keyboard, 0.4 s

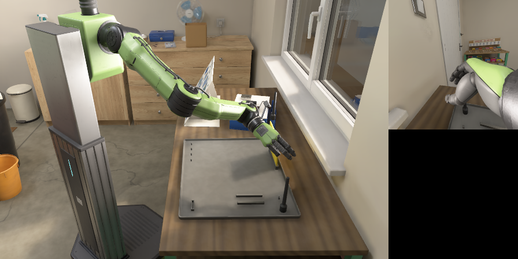R 319 625 922, 68 68 -25, -4 -31 -95, 37, tips 16 20 124, 24 72 125, 6 73 125, -10 40 66. Base. Camera 825, -1 49 87, 100 2 0

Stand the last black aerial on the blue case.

> w2 B 0 0 -4.7
